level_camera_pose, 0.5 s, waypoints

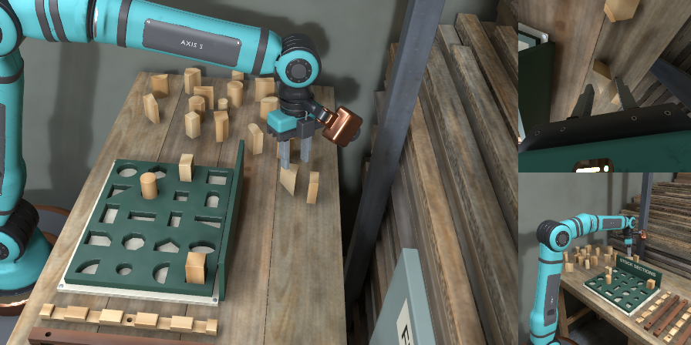R 106 709 841, 6 99 -10, 86 0 51, 40. Camera 791, 3 67 75, 100 -4 0
R526677460506599490586500551040

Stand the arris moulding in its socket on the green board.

R526685460506599490586500550040
